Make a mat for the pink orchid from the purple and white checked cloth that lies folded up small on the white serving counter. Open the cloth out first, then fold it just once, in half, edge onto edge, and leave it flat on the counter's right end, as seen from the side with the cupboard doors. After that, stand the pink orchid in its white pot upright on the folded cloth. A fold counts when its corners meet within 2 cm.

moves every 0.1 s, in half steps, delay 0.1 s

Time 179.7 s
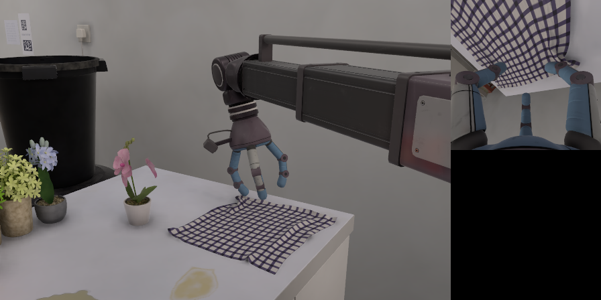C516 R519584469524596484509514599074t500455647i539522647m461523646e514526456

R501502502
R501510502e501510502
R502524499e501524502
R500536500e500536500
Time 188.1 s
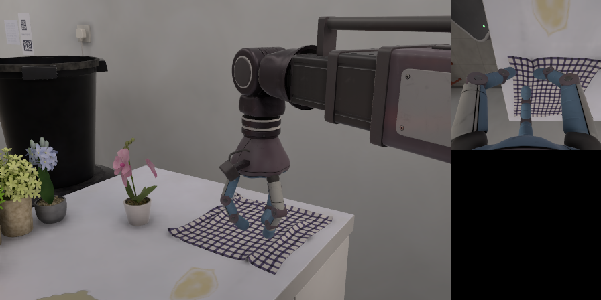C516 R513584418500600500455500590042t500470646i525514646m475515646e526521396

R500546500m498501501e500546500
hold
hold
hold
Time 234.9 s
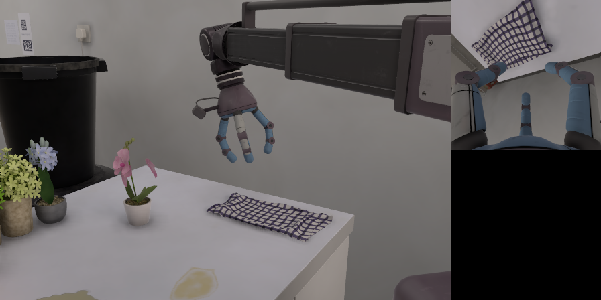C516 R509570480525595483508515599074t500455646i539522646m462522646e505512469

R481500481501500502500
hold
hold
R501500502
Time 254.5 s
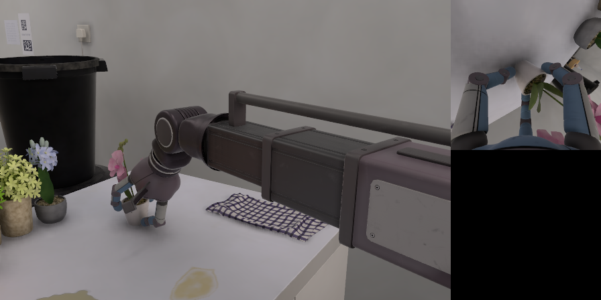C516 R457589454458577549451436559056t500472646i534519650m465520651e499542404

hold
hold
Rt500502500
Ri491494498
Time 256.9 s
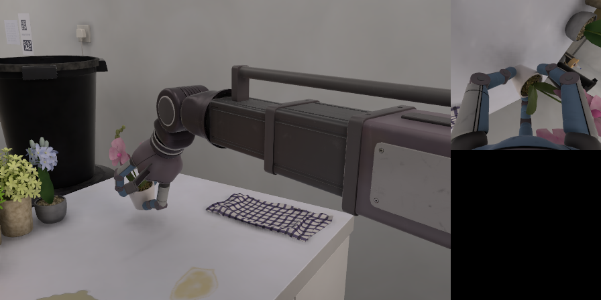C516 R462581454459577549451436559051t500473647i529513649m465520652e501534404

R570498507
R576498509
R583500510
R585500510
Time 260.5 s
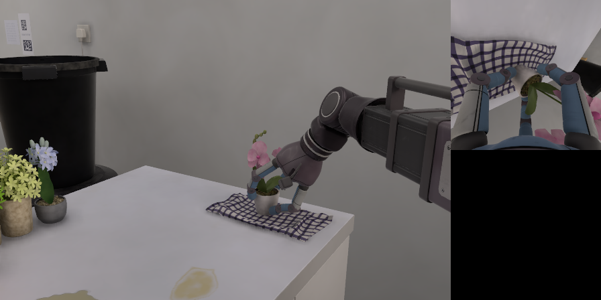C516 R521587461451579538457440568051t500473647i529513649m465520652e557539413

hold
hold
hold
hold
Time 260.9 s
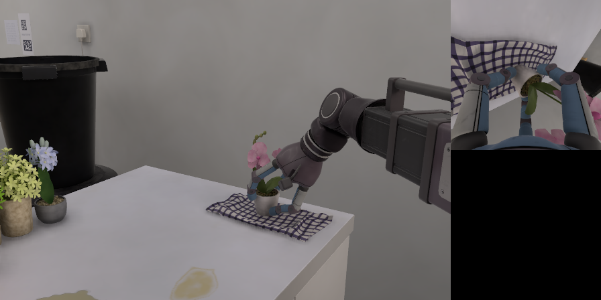C516 R521587461451579538457440568051t500473647i529513649m465520652e557539413

R500502500
R500504500
R500506500
R500508500
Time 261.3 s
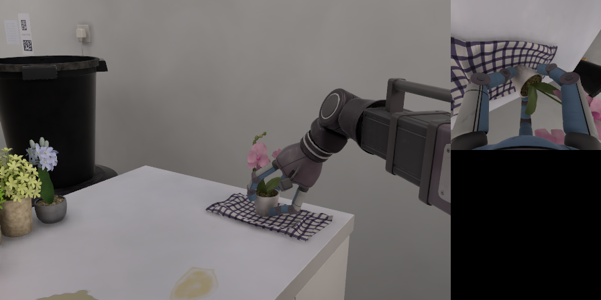C516 R521588461451579538457440568051t500473647i529513649m465520652e557539413

R500508500
R500506500
R500504500
R500498500
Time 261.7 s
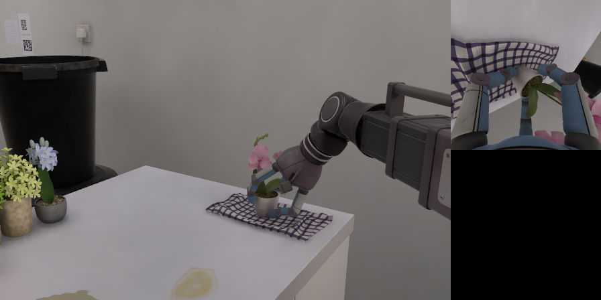C516 R521589461451578538457440568051t500473647i528514649m465521652e557540413

hold
R500498500
hold
hold
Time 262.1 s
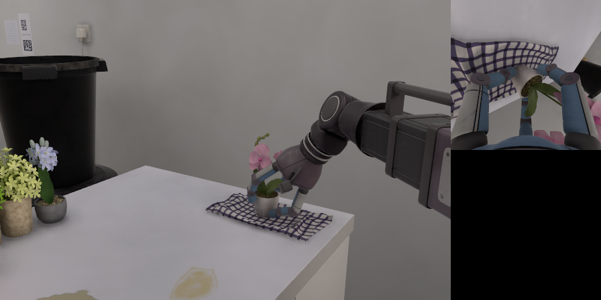C516 R521588461451579538457440568051t500473647i528514649m465520652e557540413

Rt500493500i510506501m487507500
Ri514508502m486508500
Ri514508502m486508500
Ri509506499m494503497
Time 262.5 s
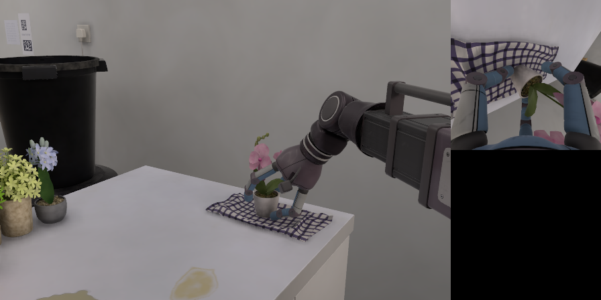C516 R521588461451578538457440568073t500466647i540521651m453527652e557540413

Ri505504498m495503497
Ri504504497m495503497
Ri505505498m498501498
Ri504504498m500500498
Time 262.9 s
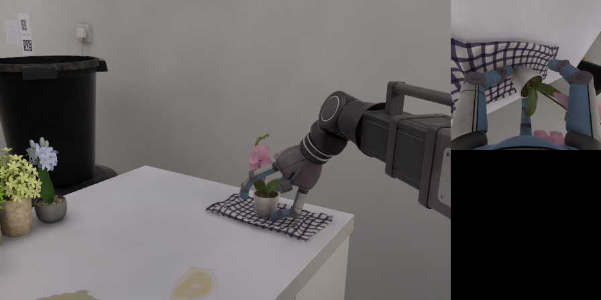C516 R521588461451578538457440568082t500466647i546526648m448530649e557540413

Rm502499499
Rm503499499
Rm502499499
hold
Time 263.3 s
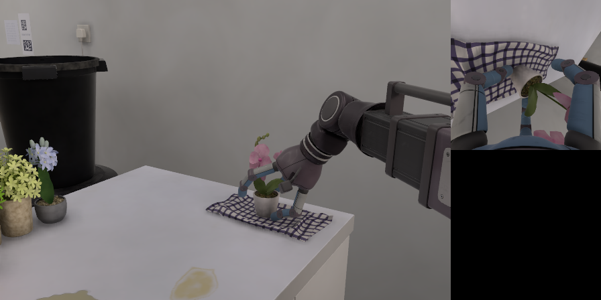C516 R521588461451578538457440568082t500466647i548528647m451529647e557540413

hold
R505496496503500503500
R511492490504500505500
R517490486506500506500
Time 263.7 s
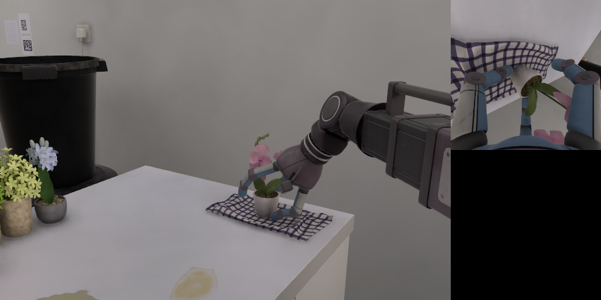C516 R522588460450577539458439567082t500466647i548528647m451528647e558540412

R520488483506500506500
R529492474
R542496461503500503500
R552498453
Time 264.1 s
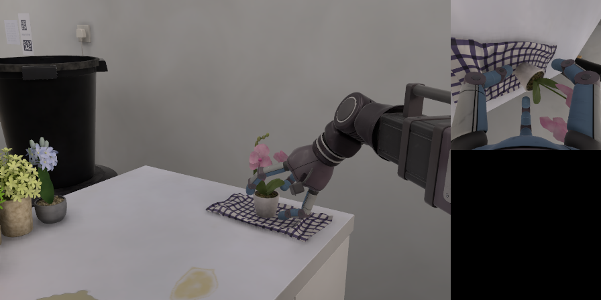C516 R527586456448575541459436565082t500466647i548528647m451528647e564540406

R555500450
R555502450
R552502453
R536502469
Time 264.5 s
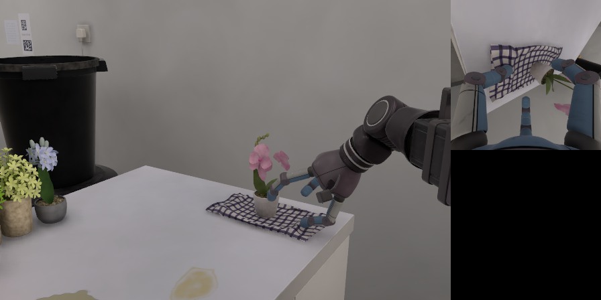C516 R538586446448574542460435565082t500466647i548528647m451528647e572540396

R517500486
hold
hold
hold
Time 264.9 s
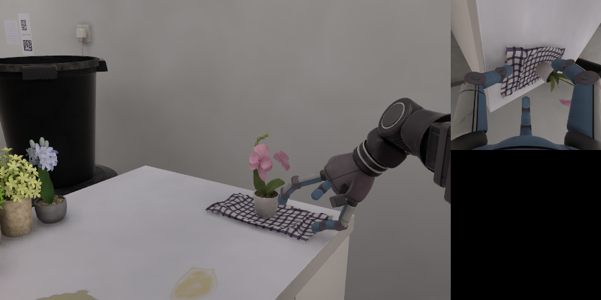C516 R539586445448574542460435565082t500466647i548528647m451528647e574540394

R500498500
R500494500
R500482500e500482500
R500468500e500468500
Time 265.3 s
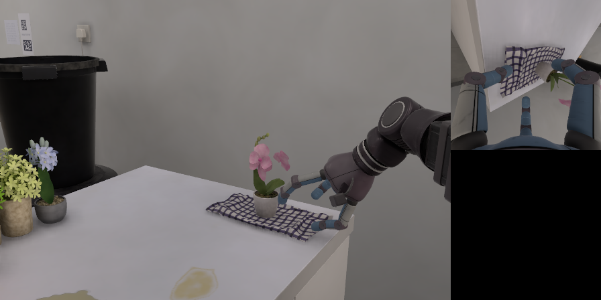C516 R539585445448574542460435565082t500466647i548528647m451528647e574539395

R500454500e502456499
R500442500e503450497
R500432500e505446496
R500432500e505446496
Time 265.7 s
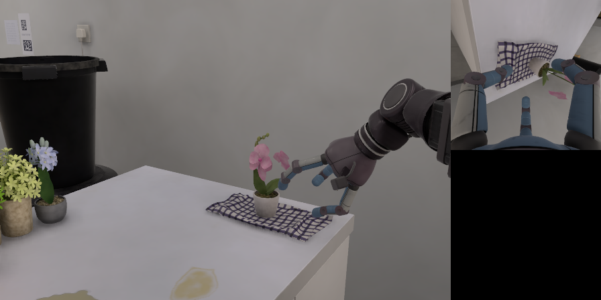C516 R539576445447574542460435564082t500466647i548528647m451528647e574531394

R500438500e503446497
R500438500e502446499
R500440500e500446500
R500438500e502446499
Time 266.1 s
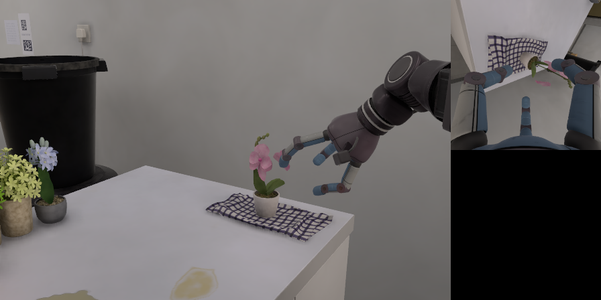C516 R539566445447573542461434564082t500466647i548528647m451528647e574521394

R500440500e502446499
R500440500e502446499
R500440500e502446499
R500438500e502446499
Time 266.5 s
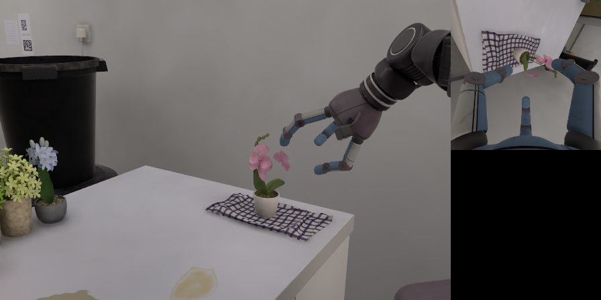C516 R539556445447573542461434564082t500466647i548528647m451528647e574511394

R500440500e500446500
R500442500e500446500
R500448500e499446503
R500456500e497452505
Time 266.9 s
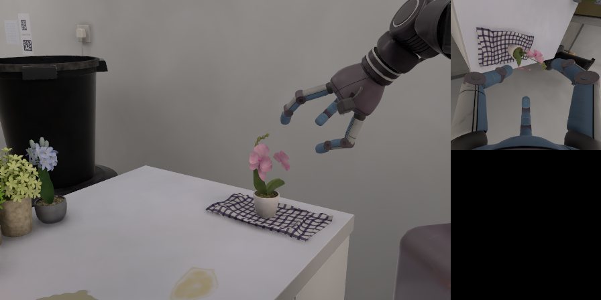C516 R539546445447574542460435564082t500466647i548528647m451528647e574501394

R501472502e499468504
hold
R500498500
hold
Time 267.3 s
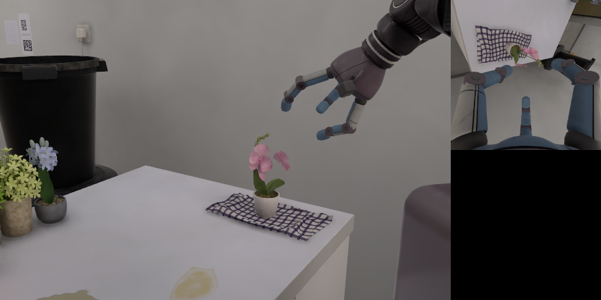C516 R539542445448575542460436565082t500466647i548528647m451528647e574497395

hold
hold
R487520487490500489500t500490500i492495500m508495500
R475538475481498475500t500481500i497498500m503498500
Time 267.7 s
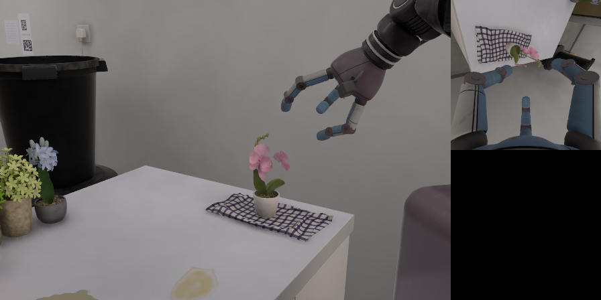C516 R538543444449576541459437566081t500464647i547527647m452528647e573497395

R463550464475498464500t500478500i503502500m497501500
R460548463475498462500t500479500i511506500m490506500
R462542462474498464500t500482500i515508500m486508500
R462536462472498465500t500481499i516509499m485509499
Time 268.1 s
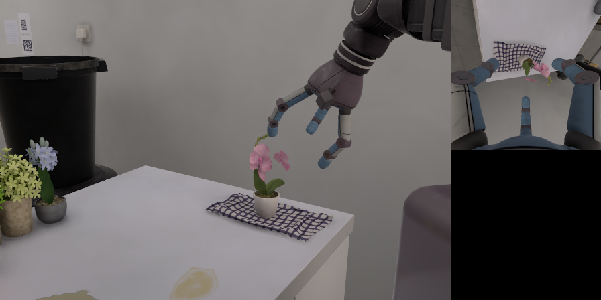C516 R532552437467590527446458573109t500437647i554531647m446531647e559497396

R452528463469502470500t500484499i516509499m484509499
R441522462468506475500t500488500i512507499m488507499
R434516465466508480500t500493500
R434512465465510482500t500496500m497502500
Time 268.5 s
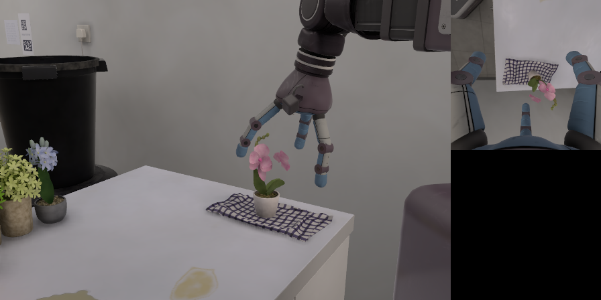C516 R523557430483598510443482580142t500419647i570540646m430540646e543496401

R434508465465510482500t500499500
R436502466467510482500
R456500476477506489500
R477498489
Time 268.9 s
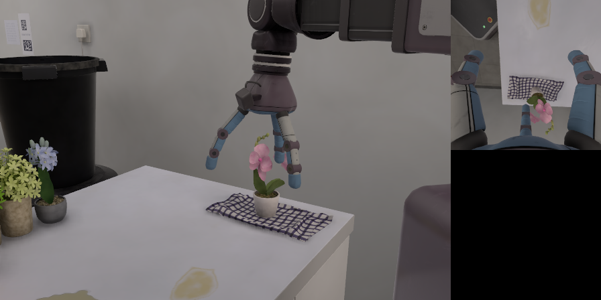C516 R512558424494599490448505585142t500418647i571541646m429541646e528497407

hold
R502498499500500500500
hold
hold
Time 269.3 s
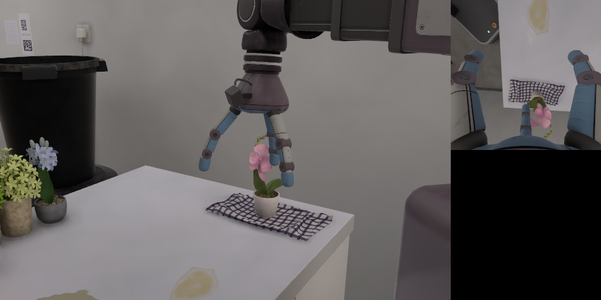C516 R512558423494599490448506585142t500418647i571541646m429541646e527496408

hold
hold
hold
hold
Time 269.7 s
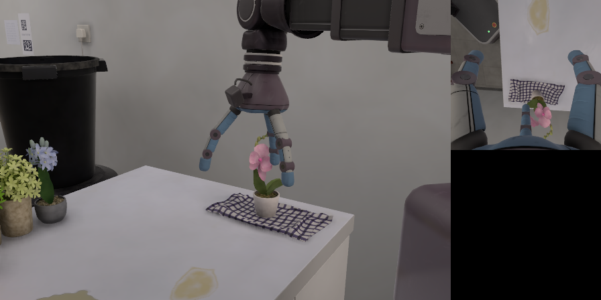C516 R512558423494599490448506585142t500418647i571541646m429541646e527496408

hold
hold
hold
hold
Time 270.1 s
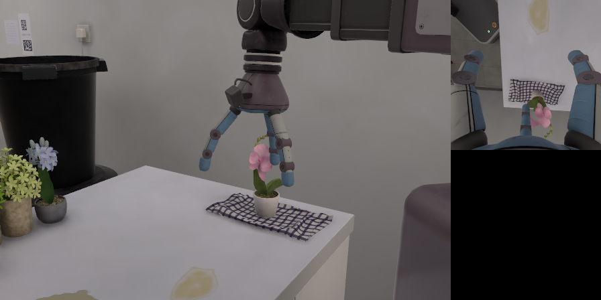C516 R512558423494599490448506585142t500418647i571541646m429541646e527496408

hold
hold
hold
hold
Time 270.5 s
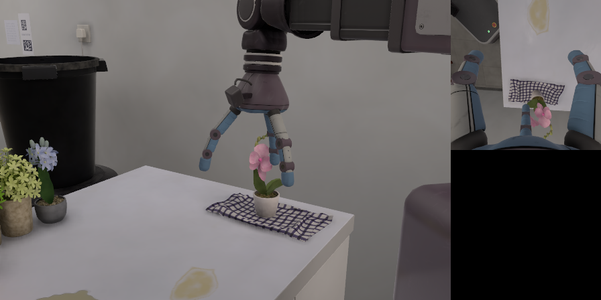C516 R512558423494599490448506585142t500418647i571541646m429541646e527496408

hold
hold
hold
hold
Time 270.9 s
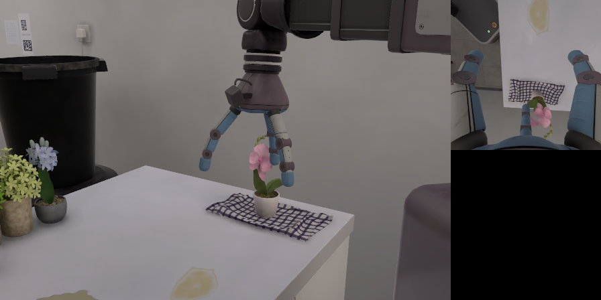C516 R512558423494599490448506585142t500418647i571541646m429541646e527496408

done
